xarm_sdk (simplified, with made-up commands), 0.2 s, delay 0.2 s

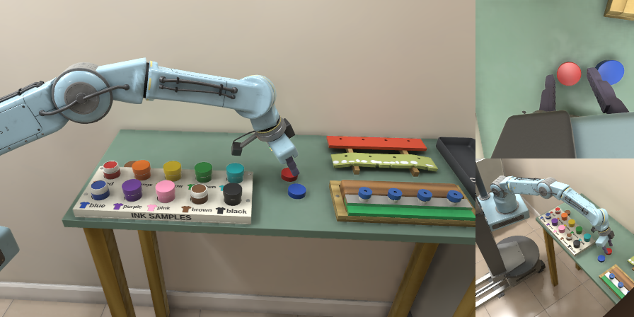R 462 -682 39, 23 -38 -90, -86 -51 0, 46. Base. Camera -274 -748 535, 80 20 -56, 24 -97 0
arm.set_servo_cartesian([461.9, -682.4, 39.3, -179.7, -26.2, -59.2])
arm.set_gripper_position(538)
base.move(0.0, 0.0, 0.0)

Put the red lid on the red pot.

arm.set_servo_cartesian([461.9, -682.4, 16.5, -179.7, -26.1, -59.2])
